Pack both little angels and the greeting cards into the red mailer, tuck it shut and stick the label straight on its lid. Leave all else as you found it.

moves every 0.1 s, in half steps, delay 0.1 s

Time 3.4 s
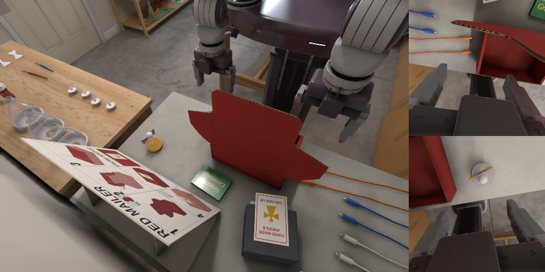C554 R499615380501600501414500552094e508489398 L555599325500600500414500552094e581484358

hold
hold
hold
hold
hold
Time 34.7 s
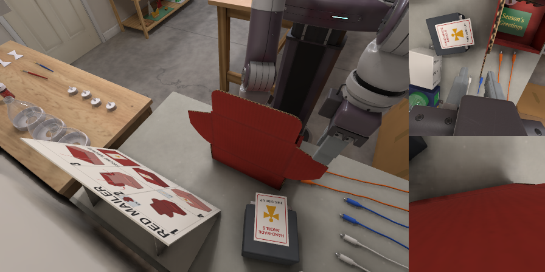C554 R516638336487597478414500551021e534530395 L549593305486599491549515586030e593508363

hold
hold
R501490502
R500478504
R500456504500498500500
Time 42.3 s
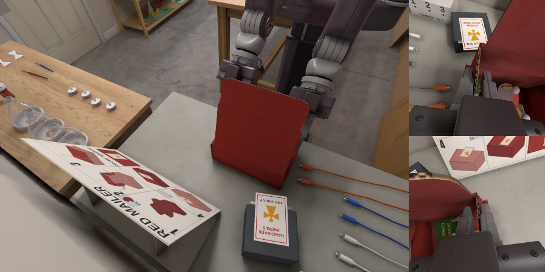C554 R505611347462571441418503557016e534505409 L544614324463563432411497545016e586513380

hold
R503500501
R503500503500500500500
hold
R503498501
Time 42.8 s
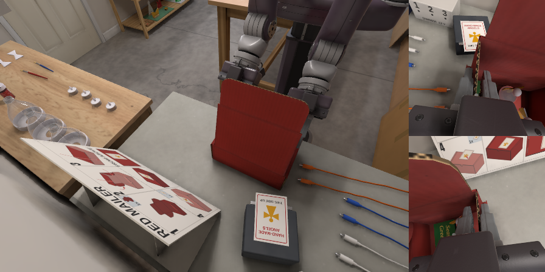C554 R505611347460570441419502558016e535507408 L544615324464561429410498544016e584515381

hold
R500498506500500500484 L503498503498498501500
R499500513 L508502503496494502500
R501504517498500501500 L508508508489494505500
R504504514493500505500 L508516514477496512500
R506508515488500507500 L510524519464498517500
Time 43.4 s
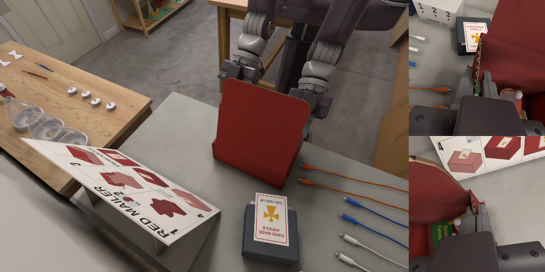C554 R505611349459569440419503558007e535507409 L546616325465557426409498541016e583517381

R509514516483498511500 L511530521455500521500
R508516518479496513500 L513530521453504522484
R508518518478492516500 L515528515458508520500
R507518517483490516500 L517522510464512513500
R505514511488486514500 L516518506476516504500
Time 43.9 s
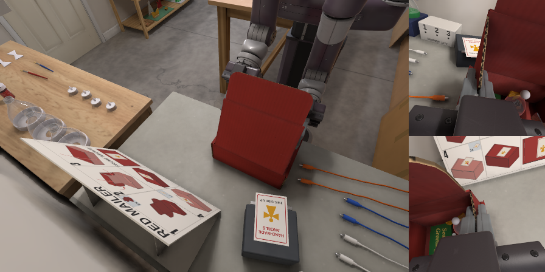C554 R506614353454553428417503555007e536516406 L548623329456520412410496544007e578543383

R501508508496486510513 L512512503487512499500
R502502506 L508508503495506498500
hold
hold
R505492511
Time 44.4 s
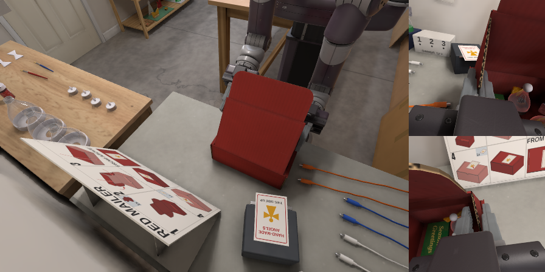C554 R507617355457545422412499548020e534522405 L550625329449507414414501551007e581553380

R512480528
R518460547503500501504
R521438565508498503500
R499428555518492507507
R461432521535484511500
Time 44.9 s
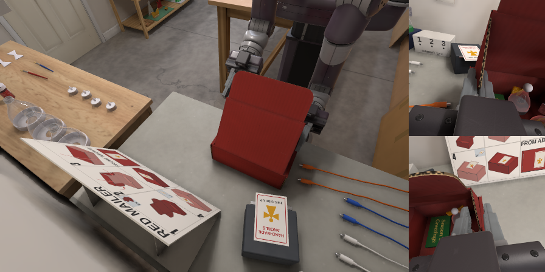C554 R510608364457547423412497548024e536512411 L550625329449507414414501551007e581553380

R436438492547478513506
R432440483551472513500
R448444479547468513507
R467450473539464514500
R485462474531468511505
